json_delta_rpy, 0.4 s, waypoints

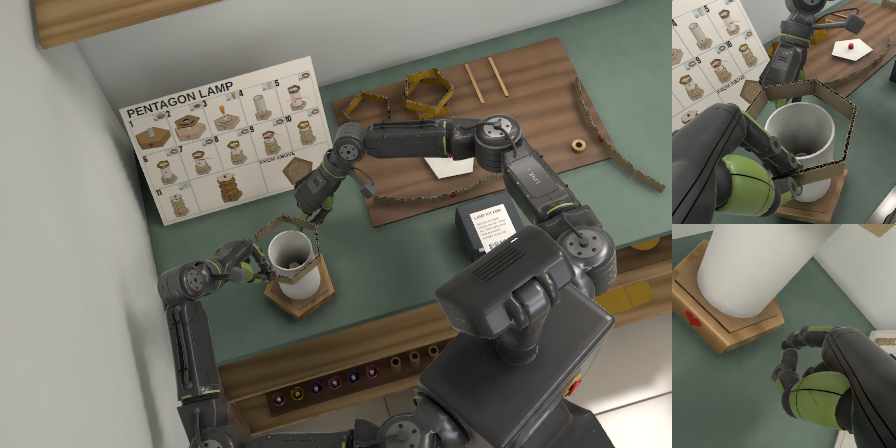R 580 -70 62, 0 -1 -100, 28 96 0, 0, tips 33 78 95, 29 110 121, 5 40 64, -10 38 59, -22 37 55. L 503 135 212, -36 -27 -89, -59 81 0, 0, tips 16 -39 125, 24 -52 126, 6 -54 125, -10 -43 56, -22 -41 51. Base. Camera -182 429 1740, 38 -27 -88, -71 -70 -9

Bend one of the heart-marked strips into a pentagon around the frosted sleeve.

{"right": {"position": {"x": 0.1, "y": 0.0, "z": -0.2}, "thumb": {"thumb_x": 0.4, "thumb_y": 0.6, "thumb_z": -0.5}, "index": {"index_x": 0.1, "index_y": 0.6, "index_z": 0.2}, "middle": {"middle_x": 0.1, "middle_y": -0.7, "middle_z": 0.2}, "ring": {"ring_x": 0.0, "ring_y": 0.1, "ring_z": -0.1}, "little": {"little_x": 0.2, "little_y": -0.1, "little_z": -0.5}}, "left": {"position": {"x": -1.0, "y": 0.6, "z": -96.5}, "rotation": {"roll": -0.2, "pitch": 0.1, "yaw": -0.1}, "thumb": {"thumb_x": 5.1, "thumb_y": -19.1, "thumb_z": -6.9}, "index": {"index_x": -1.7, "index_y": 6.6, "index_z": -2.2}, "middle": {"middle_x": -0.6, "middle_y": 6.1, "middle_z": -3.0}, "ring": {"ring_x": -0.1, "ring_y": -0.3, "ring_z": -0.1}, "little": {"little_x": 0.4, "little_y": 0.0, "little_z": -0.1}}, "base": {"forward": 0.0, "left": 0.1, "turn_left": 0.0}}
